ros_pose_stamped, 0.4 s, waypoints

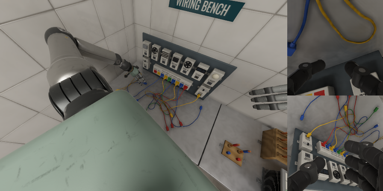R 503 -72 1298, 5 44 -89, -87 46 18, 27, tips 0 -23 145, 23 21 146, 0 21 146, -23 21 146. L 490 580 918, 59 0 -81, 30 93 22, 27, tips 0 23 145, 23 -100 132, 0 -21 147, -23 -95 135. Base. Camera 99 56 1571, 35 41 -84, 77 -64 0
right_pose: {position: {x: 0.5034, y: -0.0725, z: 1.2981}, orientation: {x: -0.484, y: 0.844, z: 0.185, w: 0.135}}
right_gripper: {position: 0.0268}
right_thumb: {thumb_x: 0.0000, thumb_y: -0.0231, thumb_z: 0.1448}
right_index: {index_x: 0.0230, index_y: 0.0215, index_z: 0.1463}
right_middle: {middle_x: 0.0000, middle_y: 0.0215, middle_z: 0.1463}
right_ring: {ring_x: -0.0230, ring_y: 0.0215, ring_z: 0.1463}
left_pose: {position: {x: 0.4899, y: 0.5803, z: 0.9179}, orientation: {x: 0.181, y: 0.933, z: 0.058, w: 0.306}}
left_gripper: {position: 0.0265}
left_thumb: {thumb_x: 0.0000, thumb_y: 0.0228, thumb_z: 0.1451}
left_index: {index_x: 0.0230, index_y: -0.1000, index_z: 0.1315}
left_middle: {middle_x: 0.0000, middle_y: -0.0214, middle_z: 0.1467}
left_ring: {ring_x: -0.0230, ring_y: -0.0954, ring_z: 0.1353}
base: {forward: 0.0000, left: 0.0000, turn_left: 0.000}

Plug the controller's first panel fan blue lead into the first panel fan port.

right_pose: {position: {x: 0.5035, y: -0.0722, z: 1.2981}, orientation: {x: -0.484, y: 0.844, z: 0.186, w: 0.135}}
right_gripper: {position: 0.0267}
right_thumb: {thumb_x: 0.0000, thumb_y: -0.0230, thumb_z: 0.1444}
right_index: {index_x: 0.0230, index_y: 0.0216, index_z: 0.1463}
right_middle: {middle_x: 0.0000, middle_y: 0.0216, middle_z: 0.1463}
right_ring: {ring_x: -0.0230, ring_y: 0.0216, ring_z: 0.1463}
left_pose: {position: {x: 0.4915, y: 0.5542, z: 0.9150}, orientation: {x: 0.372, y: 0.886, z: -0.060, w: 0.270}}
left_gripper: {position: 0.0271}
left_thumb: {thumb_x: 0.0000, thumb_y: 0.0233, thumb_z: 0.1453}
left_index: {index_x: 0.0230, index_y: -0.1034, index_z: 0.1282}
left_middle: {middle_x: 0.0000, middle_y: -0.0220, middle_z: 0.1468}
left_ring: {ring_x: -0.0230, ring_y: -0.0992, ring_z: 0.1319}
base: {forward: -0.0002, left: 0.0000, turn_left: 0.000}
